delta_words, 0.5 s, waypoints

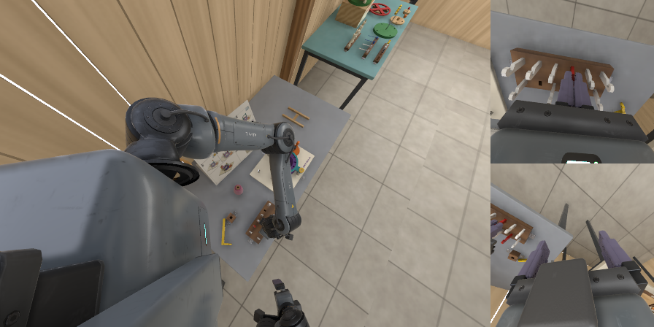R 126 734 -234, 0 100 0, 17 0 -98, 94. L 107 876 10, 0 100 0, -60 0 -80, 6. Base. Head 80 68. Camera 954, 0 93 37, 100 0 0

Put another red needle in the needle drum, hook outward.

R right 0 L right 1 up 73 away 5 ccw 2 close 5 B500500500 E500500
